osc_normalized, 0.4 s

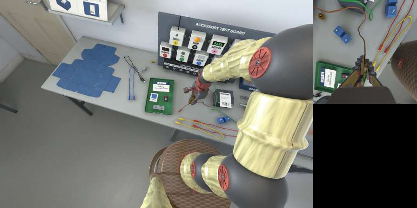R 428 -19 141, -1 0 -100, -97 -25 1, 3. Base. Camera 36 195 914, 43 2 -90, 5 -100 0

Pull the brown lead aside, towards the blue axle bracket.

[0.089, -0.337, -0.424, -0.002, 0.001, -0.131, 1.00, 0.000, 0.000, 0.000]
